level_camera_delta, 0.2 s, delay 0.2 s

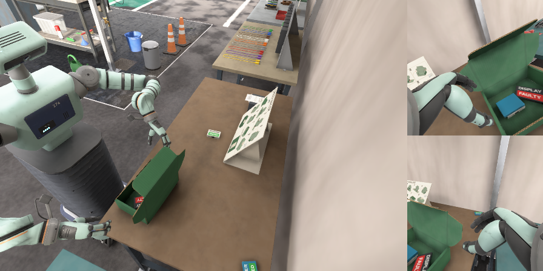R -290 664 256, 38 73 57, 90 -15 -41, 31, tips 12 18 105, 18 61 105, 3 61 105. L -177 704 603, -14 93 -34, -91 2 41, 66, tips 12 0 105, 17 -78 106, 3 -78 105. Base. Camera 1695, 3 72 69, 100 -4 0

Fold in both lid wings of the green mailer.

R559514508533517500499t500500500i500500500m500500500 L560464536462495516499t500500500i500500500m500500500 B500500500
